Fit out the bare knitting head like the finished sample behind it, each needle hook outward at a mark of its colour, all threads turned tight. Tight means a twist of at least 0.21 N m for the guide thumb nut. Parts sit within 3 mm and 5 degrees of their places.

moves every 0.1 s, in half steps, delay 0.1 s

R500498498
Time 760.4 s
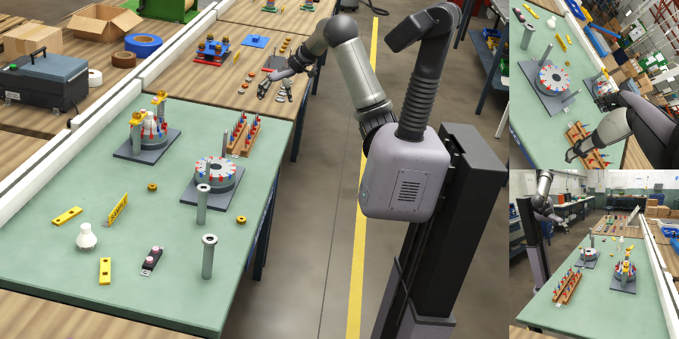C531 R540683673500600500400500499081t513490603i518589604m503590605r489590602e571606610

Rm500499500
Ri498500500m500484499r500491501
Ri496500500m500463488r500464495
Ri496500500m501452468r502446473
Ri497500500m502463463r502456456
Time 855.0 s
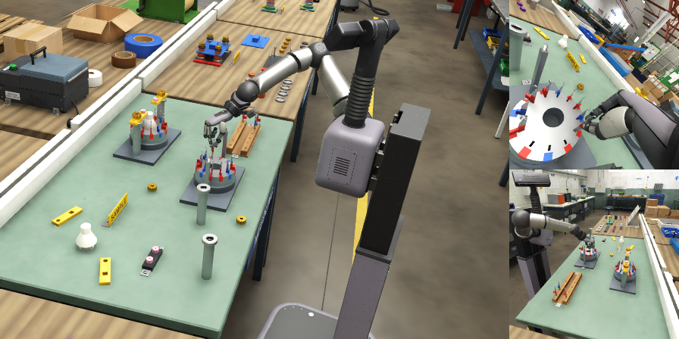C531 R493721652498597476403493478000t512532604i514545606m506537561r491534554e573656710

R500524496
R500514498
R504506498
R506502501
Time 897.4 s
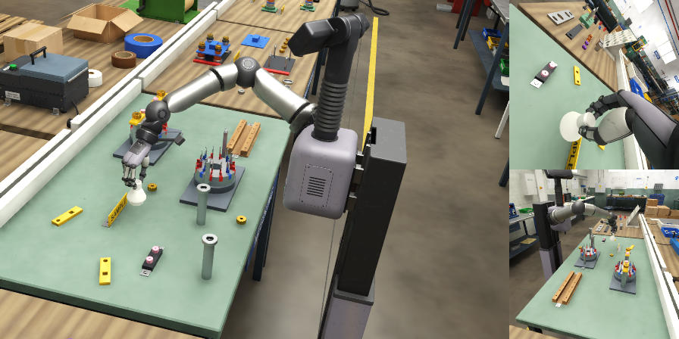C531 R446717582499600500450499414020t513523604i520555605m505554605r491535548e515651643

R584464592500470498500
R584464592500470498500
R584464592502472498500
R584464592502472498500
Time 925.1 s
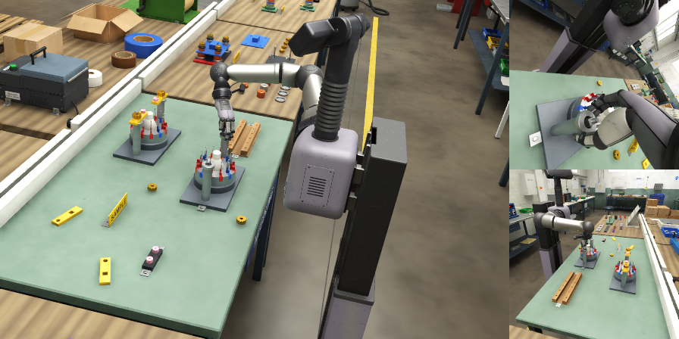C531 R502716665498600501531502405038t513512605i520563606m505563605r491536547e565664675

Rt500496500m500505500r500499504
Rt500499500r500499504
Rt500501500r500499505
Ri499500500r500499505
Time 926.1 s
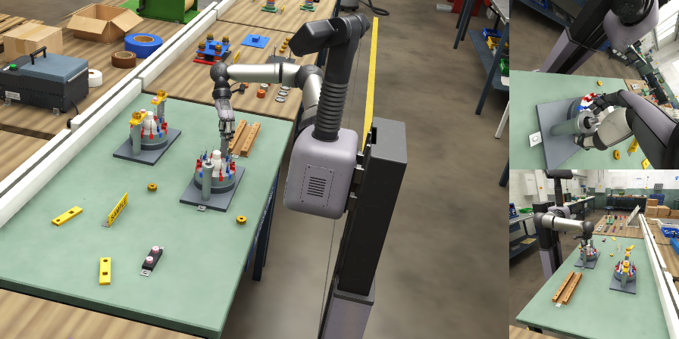C531 R502716665498600501531502405046t513509605i520568606m505568605r491534555e565664675

R500476498
R500472498
R500476498
hold
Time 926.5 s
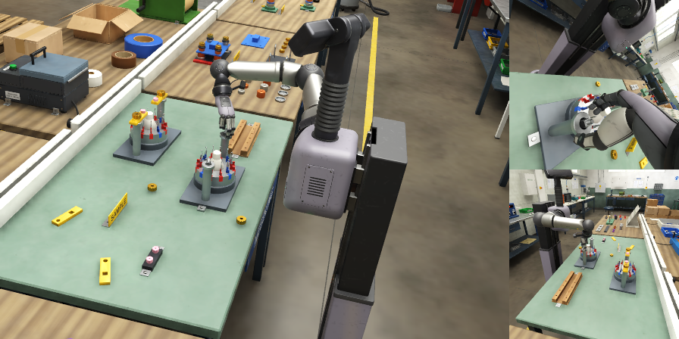C531 R502713665498600501531502405046t513509605i520568606m505568605r491534555e565664675

hold
hold
B500500501
B503497509
B508491524
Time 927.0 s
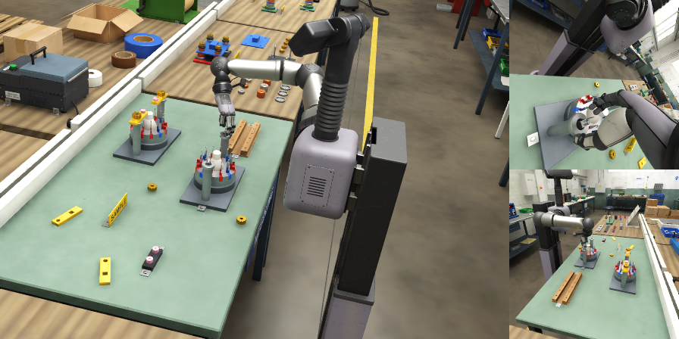C531 R502711665498600501531502405046t513509605i520568606m505568605r491534555e565663675

B513485541
B517481554
B520479562
B520479562
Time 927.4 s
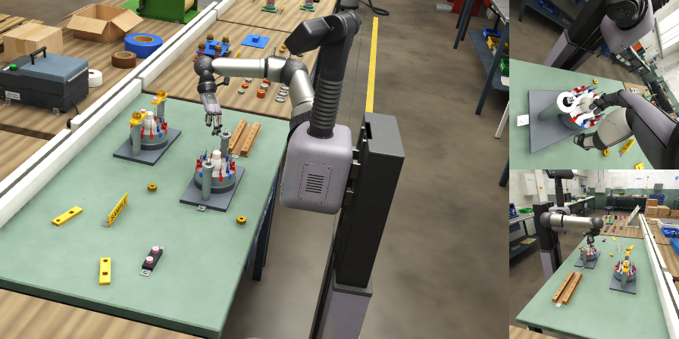C531 R488711662497600501542502409046t513509605i520568606m505568605r491534555e549663680

B518482555
B514486543
B508491527
hold
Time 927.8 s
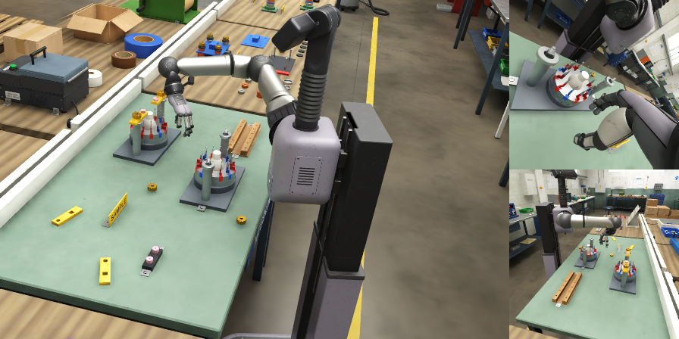C531 R465712655498600500556502417046t513509605i520568606m505568605r491534555e524663682

hold
R506496497
hold
hold
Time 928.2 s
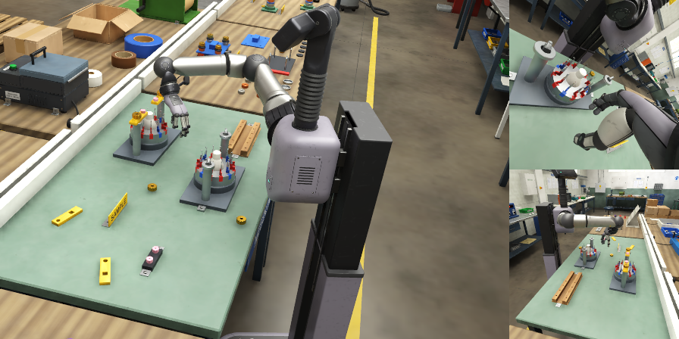C531 R464711654497600501558502418046t513509605i520568606m505568605r491534555e521663683

hold
hold
hold
R500478498
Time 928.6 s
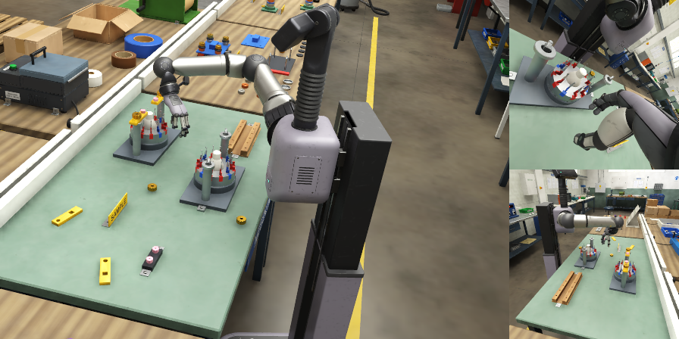C531 R464711654497600500558502418046t513509605i520568606m505568605r491534555e521663683

R500454498
R500422498
R502404498
R502410498
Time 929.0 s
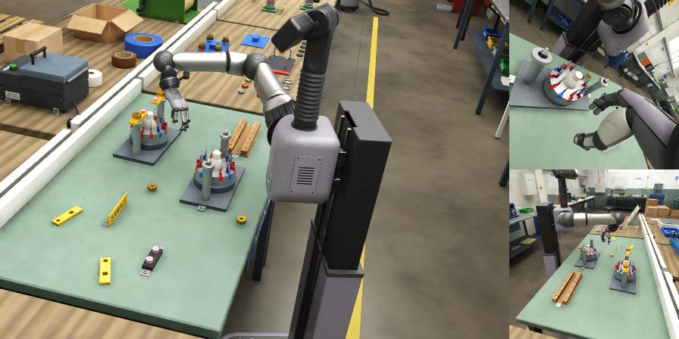C531 R464704654497600500558502418046t513509605i520568606m505568605r491534555e521661682

R500430496
R500460496
hold
hold
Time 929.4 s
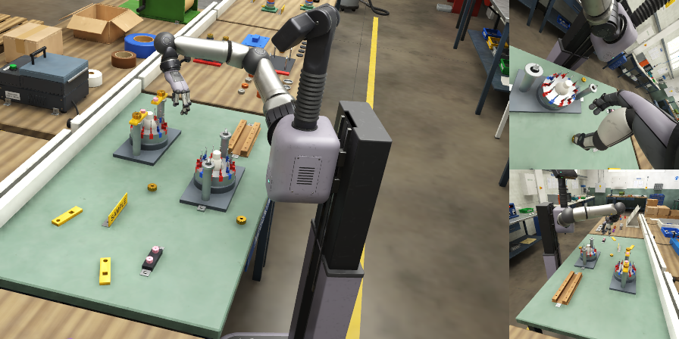C531 R464691654497600500558502418046t513509605i520568606m505568605r491534555e521657681

hold
hold
hold
hold
R500500498
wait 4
R498498498504504498500
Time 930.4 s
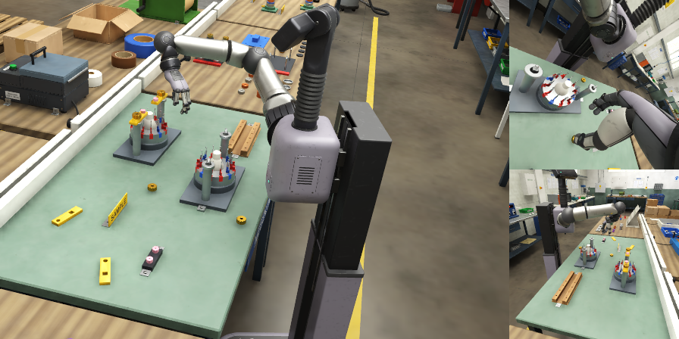C531 R464691654497600500558502418046t513509605i520568606m505568605r491534555e521656680

R494496499510510497500
R488494501517520494500e491490493
R480492502523530493500e485486488
R474490501531538491500e480482484
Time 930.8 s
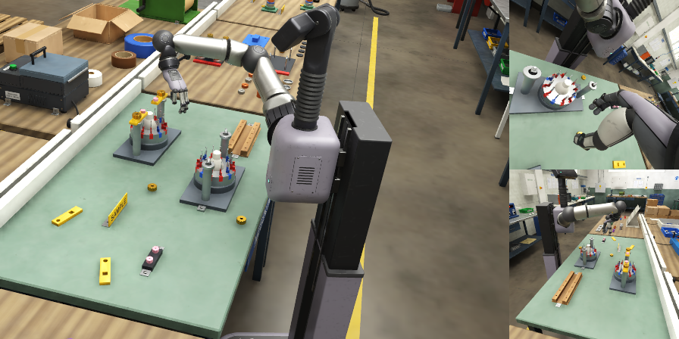C531 R463690654500600506553505415046t513509605i520568606m505568605r491534555e520655680

R466486498537546492500e476476479
R460484496541554493500e471472475
R455482493545562495500e467468468
R447482486549570497500e462468462
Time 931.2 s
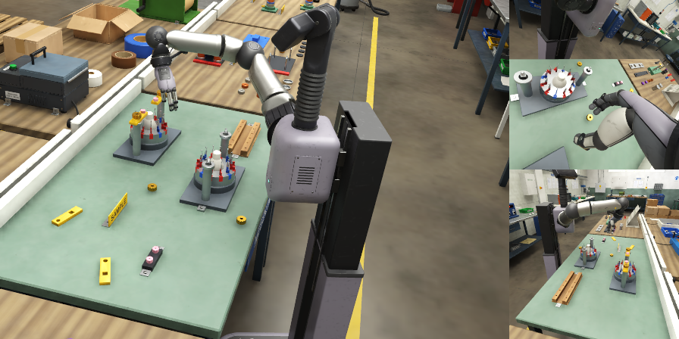C531 R457688655511595529524526406046t513509605i520568606m505568605r491534555e515651676

R442482477548576501500e457468455
R435482469547580507500e453468448
R428482460547584513500e452474444
R423484449544586519500e449478438
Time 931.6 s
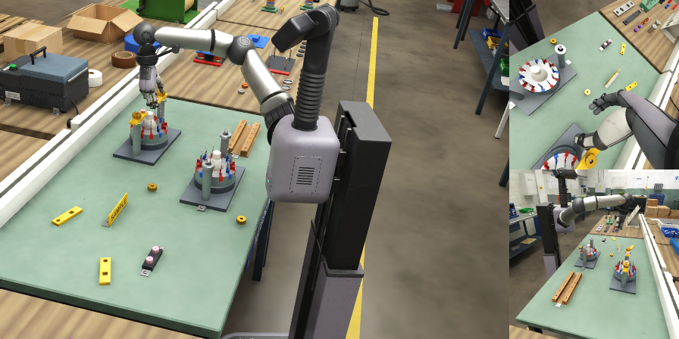C531 R446684652529583547480553418046t513509605i520568606m505568605r491534555e508645668

R421488437539588527500e447482434
R418492426533586532500e448486430
R415496416528584537500e448492426
R414502408521580543500e450498424
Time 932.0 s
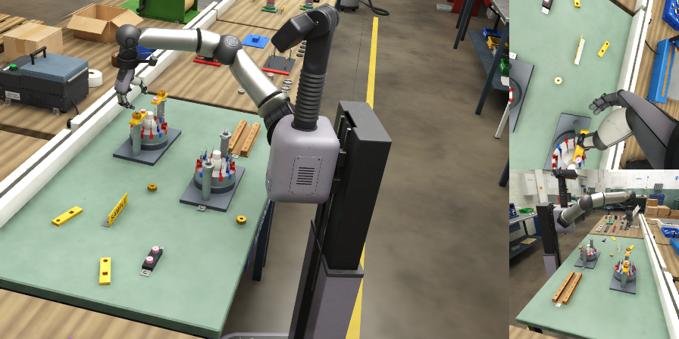C531 R431682640543578546434562457046t513509605i520568606m505568605r491534555e498641655

R417506400515576546500e454504422
R421508397507570549500e456508423
R426510391501564548500e464516426
R432514390495558548500e466518428
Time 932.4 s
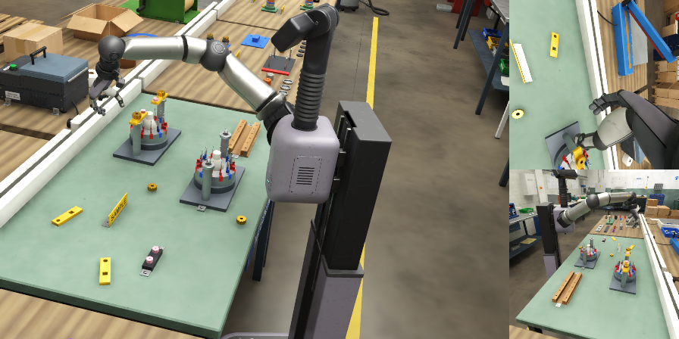C531 R416684622539586533409541500046t513509605i520568606m505568605r491534555e489641641

R440516391491554547500e472518430
R447516395485548545500e477518435
R457514401483542540500e481520439
R466512408482534534500e484520446
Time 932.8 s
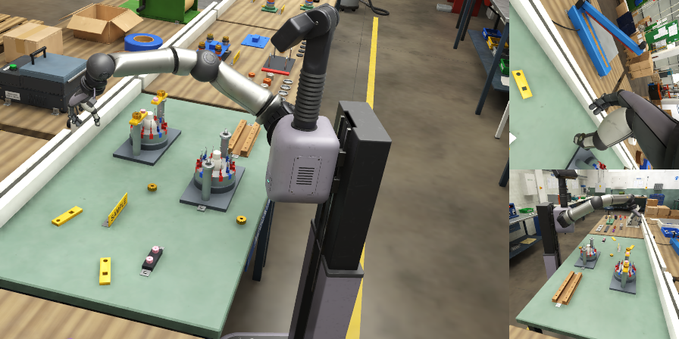C531 R404688602521596517406516529046t513509605i520568606m505568605r491534555e483645627

R473512418483530530500e487518454
R480510431485524525500e492516461
R484508444488518521500e493514469
R491504459490512515500
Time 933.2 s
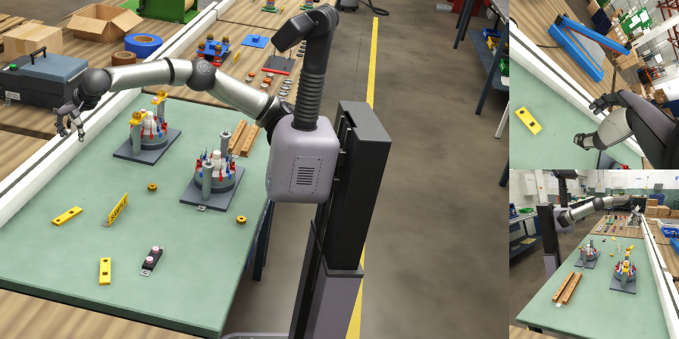C531 R398690587506600505411503545046t513509605i520568606m505568605r491534555e481648618

R495504473493508509500
R499502488
R501500494498502502500
R502498498
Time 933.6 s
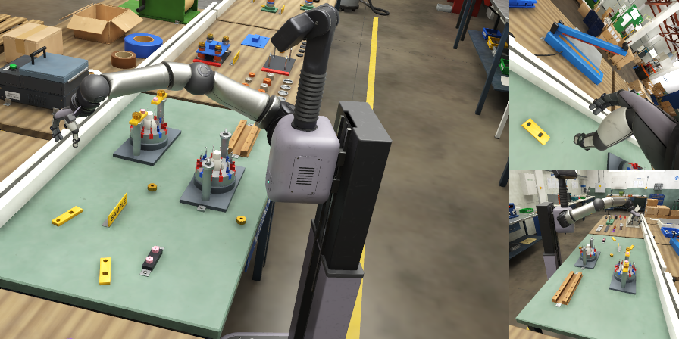C531 R397691583500600500413500550046t513509605i520568606m505568605r491534555e480650614

hold
hold
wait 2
R504496500
hold
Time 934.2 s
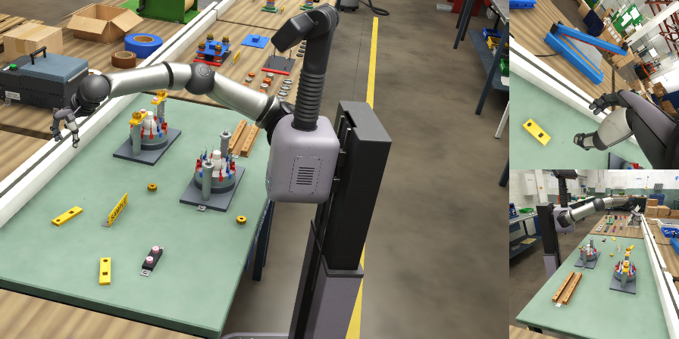C531 R397691583500600500413500550046t513509605i520568606m505568605r491534555e480650615

R504496500
hold
hold
R502516498t500501500m500499500
R502536498t500506499i500497499m500497499r500500499
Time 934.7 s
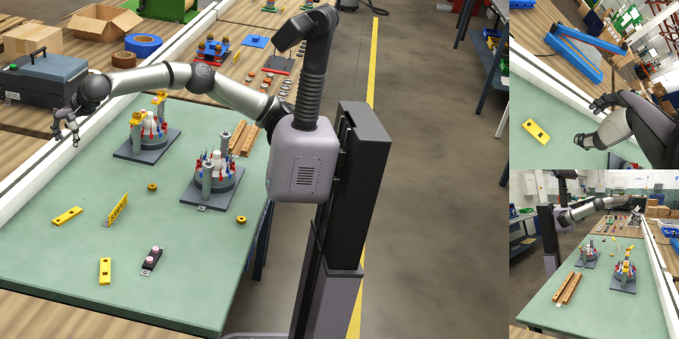C531 R397691583500600500413500550046t513509605i520568606m505568605r491534555e480650615

R502570498t500503500i500497500m500497500r500500501
R502594498t500504500i500498500m500498500r500501500
R502612500t500499500m500500501r500500501e485542512
R502616498t500499500e485548508
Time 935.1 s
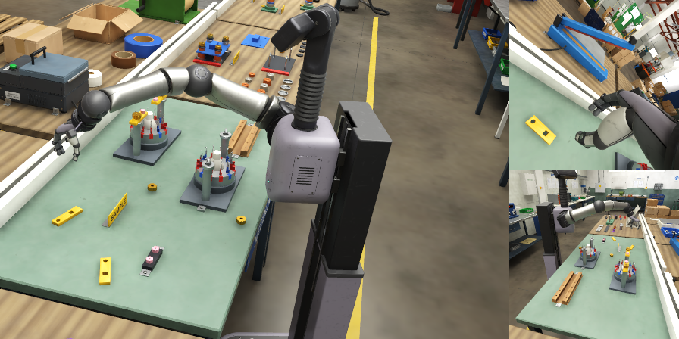C531 R397704583500600500413500550040t513514605i520566605m505566605r491534555e479652616

R502618498t500499500e484552500
R504618498m500500499e486552496
R504616498e487556490
R502612498e489560487
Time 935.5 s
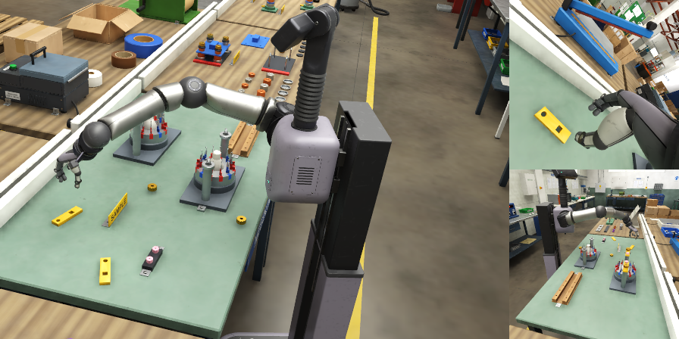C531 R397726583500600500413500550041t513513604i520566605m505566605r491534556e476662617

R502590498
R502564498
R502534498
hold
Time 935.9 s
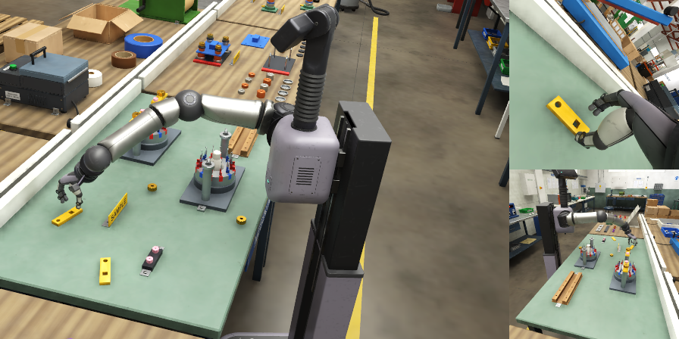C531 R397742583500600500413500550041t513513604i520566605m505566605r491534556e475671615

hold
hold
R500510498
R500520496
R500528496
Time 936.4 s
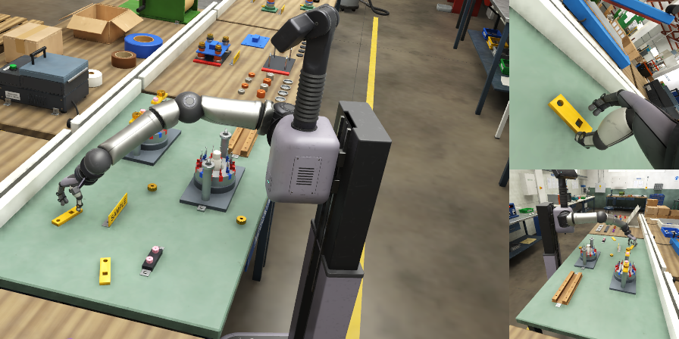C531 R397744583500600500413500550041t513513604i520566605m505566605r491534556e474673614

R500528496
R502518498
R502508498
hold
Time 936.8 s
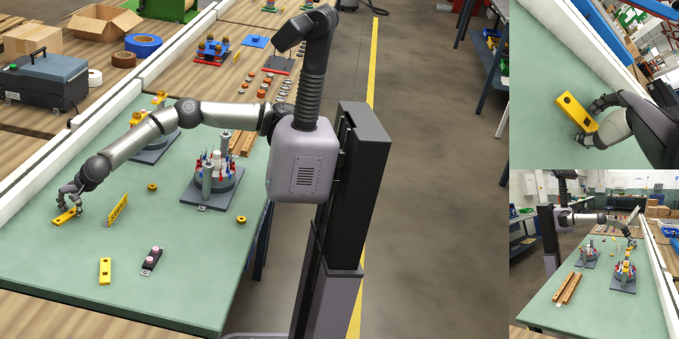C531 R397749582500600500413500550041t513513604i520566605m505566605r491534556e474676612

hold
hold
Rt500504500i500496500m500496500
Rt500505500i500495500
Rt500505500i500495500m500496500
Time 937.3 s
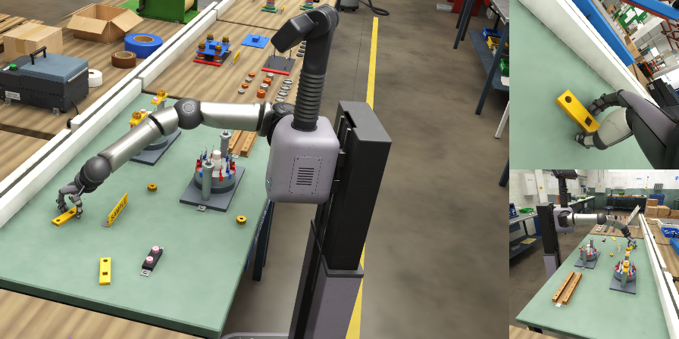C531 R397749582500600500413500550040t513513604i520565605m505565605r491534556e474676612

Rt500504500i500495500m500496500
Rt500504500i500495500m500496500
Rt500504500i500495500m500496500
Rt500504500i500495500m500496500
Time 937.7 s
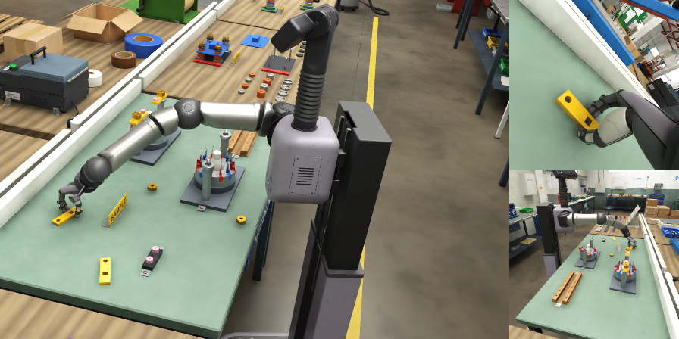C531 R397749582500600500413500550028t513518605i520559605m505560605r491534556e474676612

Rt500505500i500495500m500496501
Rt500499500i500500499m500496501
Rt500502499i500498499m499500500
Rt500507499i500496499m500499499r500500499
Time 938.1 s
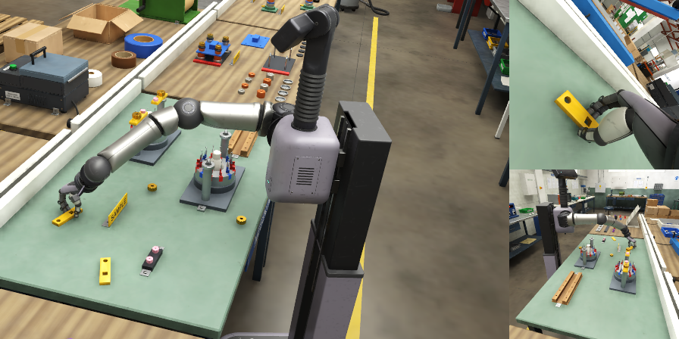C531 R397749582500600500413500550024t513520605i520556606m505556606r491534556e474676612

Rt501512497i500494499m500498498r500500497
R502496498500498500500t501514497i499493499m500495498
R502484498500490500500
R504470500500480500500r500500498
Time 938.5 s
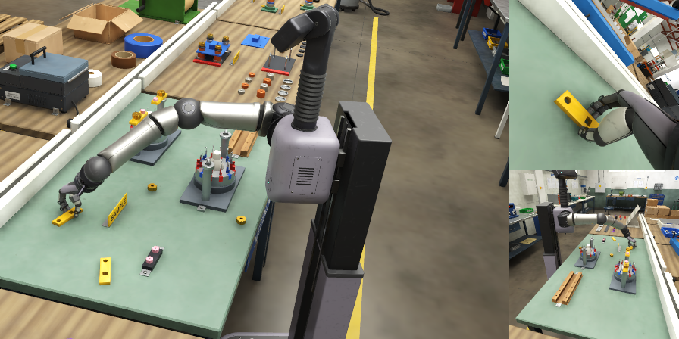C531 R397749582500600500413500549022t512521604i520555605m505556605r491534554e474676612

R514458504500460500500i499492498r500500498
R525452509500442500500r500500498e509442582
R541448513500430500500e515444600
R557448516500426500500r500500498
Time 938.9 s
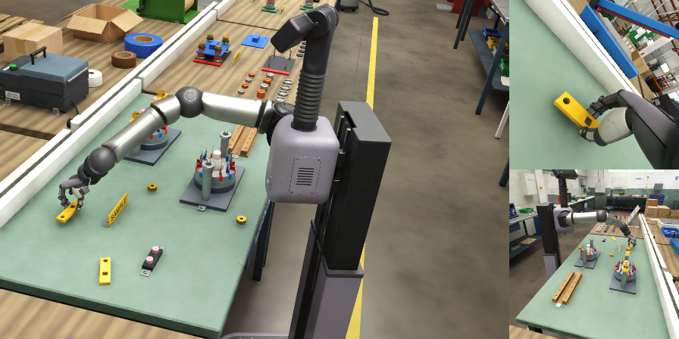C531 R398743583500600500404500529022t512522604i520555606m505556605r492534551e475669621

R574448522500426500500
R588448526500426500500
R593450529500426500500t502512497r500501498
R592456526498428500500
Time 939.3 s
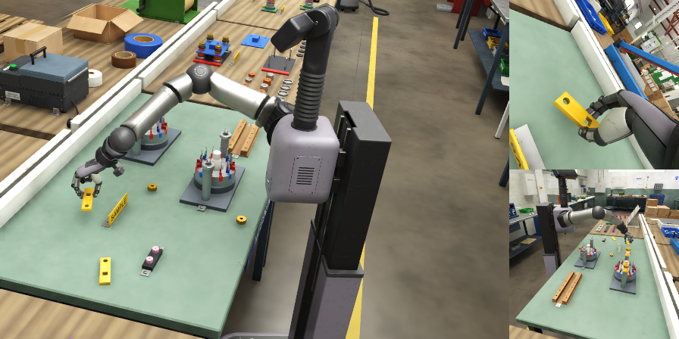C531 R410734587500600500402500483022t512522604i520555606m505556605r492534550e481658641

R588460526500428498500e558498595
R586462526500426498500
R584462525500424498500m500495498r500501499
R582462525500424500500
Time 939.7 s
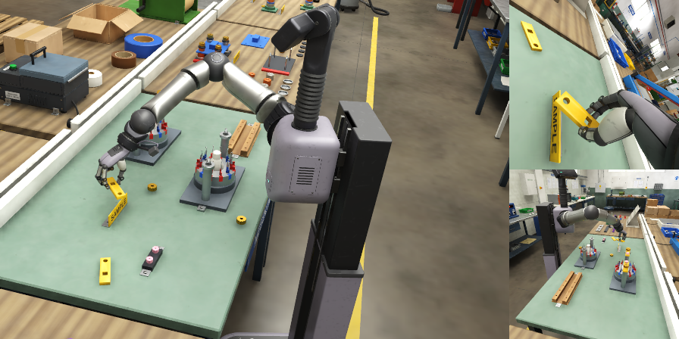C531 R426727592500600500420500440022t513521605i520555606m505556605r492535548e491656659

R582464523500426500500
R584464525500426498500
R584464525500424496500
R584464525500424496500
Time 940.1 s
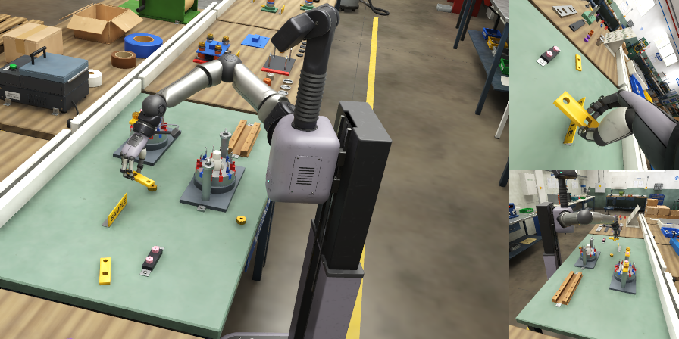C531 R441720597499600500455500411022t513521605i520555606m505556605r491536547e501661670

R582464525500424498500e527524525
R582464525500424498500
R582464525500424498500
R584464525500424498500
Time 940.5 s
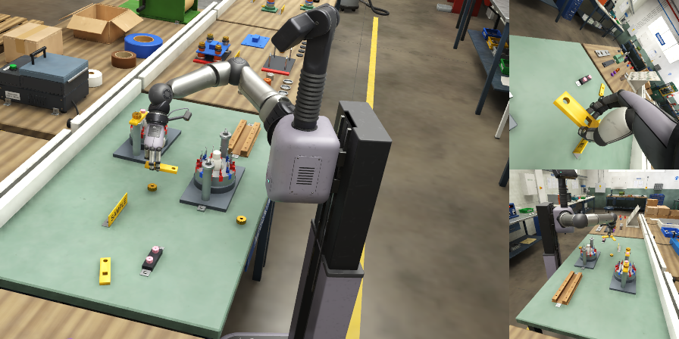C531 R456714602499600500502500400022t513521605i520555606m505556605r491536547e507665676

R586462526500426498500
R587462528500426496500
R591462528502426496500
R591466528502426496500
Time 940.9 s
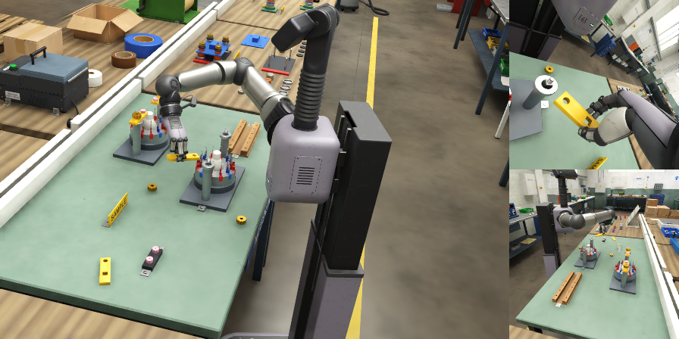C531 R471707607499600499547500412022t513521605i520555606m505556605r491536547e511666678

R584476525502426498500
R572486522500426498500
R553502516500424498500
R537514510502428498500
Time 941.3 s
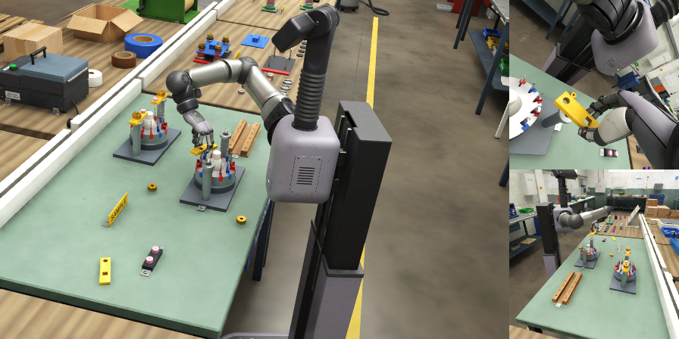C531 R487703612499600499582501442022t513521605i520555606m505556605r491536547e513665679

R520524504502444498500
R510528501502462498500
R504520500
R502508500500492498500
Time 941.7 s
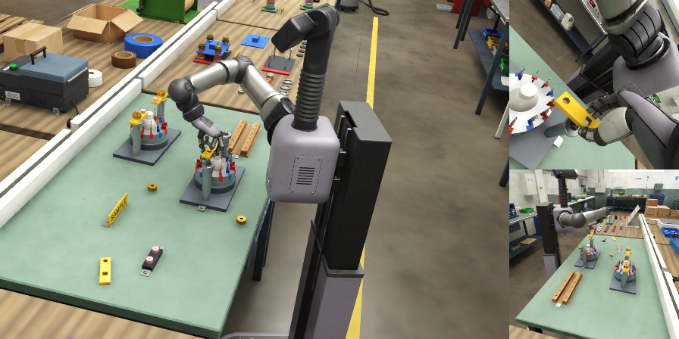C531 R492706614500600500597500476022t513521605i520555606m505556605r491536547e509664677

hold
R500498498500500500500
hold
R500500496
R501500494506502501500
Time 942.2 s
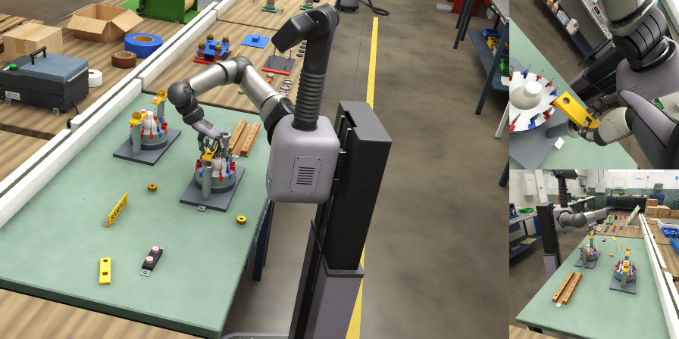C531 R492708614500600500598500480022t513521605i520555606m505556605r491536547e508664677

R501502494512502499500e485500490
R499502492516502500500
R497504492516502500500
R499510494
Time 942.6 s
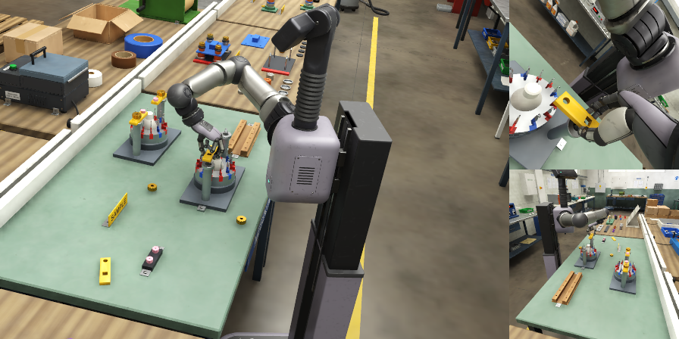C531 R492708614500600506598501479022t513521605i520555606m505556605r491536547e506664675

R500518498
R502518498
R502514498
R500510498
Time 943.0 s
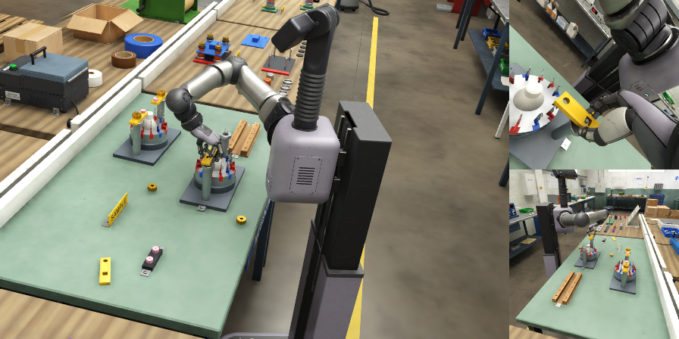C531 R491711613500600510598502478022t513521605i520555606m505556605r491536547e504664674

R500508498
hold
hold
hold
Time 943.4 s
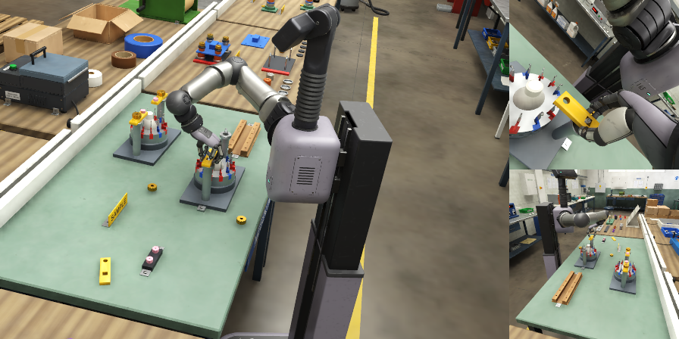C531 R492712613500600510598502478021t513521605i520555606m505556605r491536547e504664674

hold
R500502498500496500500
R500504498500492500500
R500506498500490500500
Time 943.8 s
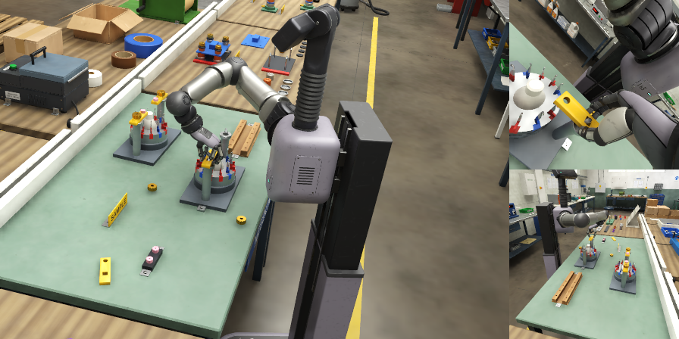C531 R492713613500600510598502479021t513522605i520555606m505556605r491536547e504664674

R498504498502490500500
R498502498502492500500
hold
hold
